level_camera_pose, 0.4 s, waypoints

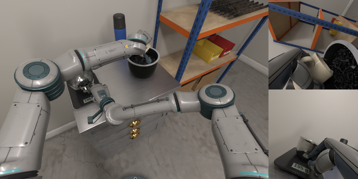R -212 511 394, -53 71 46, -26 -65 71, 6, tips 15 37 122, 23 58 122, 6 58 123, -9 31 78, -18 32 70. L 37 402 643, -25 76 60, -64 33 -70, 69, tips 15 -4 124, 21 -90 123, 3 -86 123, -13 -87 120, -28 -89 104. Camera 571, 0 77 64, 100 0 0
R447628349447571546474435571006t500500500i500500500m500500500r500500500l500500500 L509600411475576560436533430069t500500500i500500500m500500500r500500500l500500500

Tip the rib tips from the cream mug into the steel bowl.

R447628348447571546474435571006t500500501r500500499l501500501 L501590407473576559435531431054t504446482i499531499m501518497r500506500
